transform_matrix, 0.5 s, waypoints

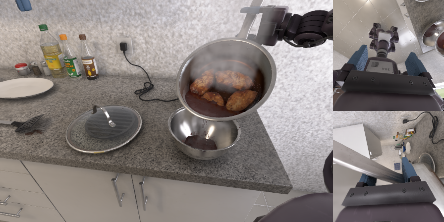R 522 -594 1250, 95 30 -1, 1 -5 -100, 61. L 460 -10 1333, 0 0 -100, 0 -100 0, 94. Camera 191 -54 1342, 65 -49 -58, -60 -80 0
right matrix: 0.304 0.006 0.953 0.522 -0.951 -0.051 0.304 -0.594 0.051 -0.999 -0.010 1.250; gripper: 0.061
left matrix: 1.000 0.001 -0.001 0.460 0.001 -1.000 0.000 -0.010 -0.001 0.000 -1.000 1.333; gripper: 0.094

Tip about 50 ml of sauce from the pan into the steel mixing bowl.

right matrix: 0.308 -0.008 0.951 0.519 -0.951 -0.017 0.308 -0.587 0.014 -1.000 -0.012 1.258; gripper: 0.052
left matrix: 1.000 0.001 -0.001 0.459 0.001 -1.000 -0.001 -0.009 -0.001 0.001 -1.000 1.334
